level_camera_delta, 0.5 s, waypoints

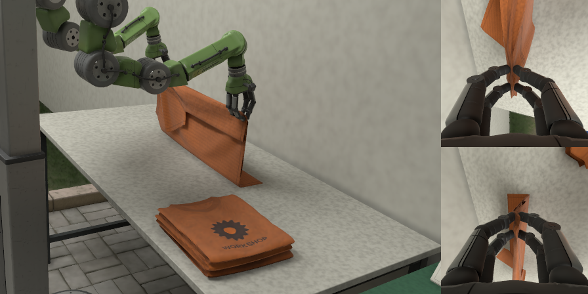R 118 505 1750, 21 97 14, -80 25 -54, 1, tips 18 -4 147, 18 13 147, -18 10 147, -18 -7 147. L -217 504 2257, 21 97 14, -81 26 -53, 2, tips 19 4 147, 18 -15 147, -18 -12 147, -18 6 147. Base. Camera 775, 3 34 94, 100 -8 0

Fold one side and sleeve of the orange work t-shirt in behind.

R475529483499500500499t500528482i500461475m500461474r500537474 L475529484499500501498t500474483i500539477m500538475r500463475
